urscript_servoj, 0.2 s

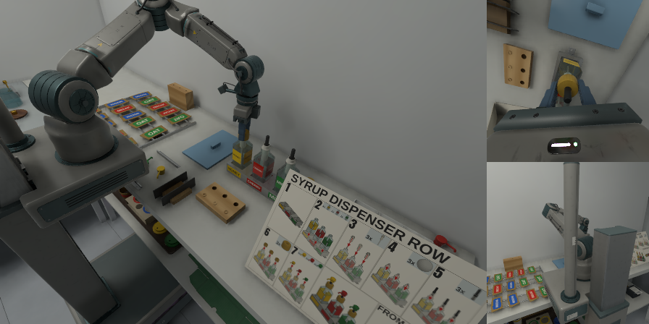R joints -19 64 -75 109 68 69 166, 476 -248 177, 0 0 -100, 93 37 0, 39. Torso joints 603. Base. Camera -74 -706 648, 59 49 -64, 67 -74 6
servoj([-0.3245, 1.1133, -1.3130, 1.8965, 1.1909, 1.2100, 2.8886])
rq_move(164)
set_torso([0.603])
set_base([0.000, 0.000, 0.0000])

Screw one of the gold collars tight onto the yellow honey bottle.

servoj([-0.3228, 1.1155, -1.3118, 1.8964, 1.1953, 1.2117, 2.9096])
rq_move(187)
set_base([0.000, 0.000, -0.0002])
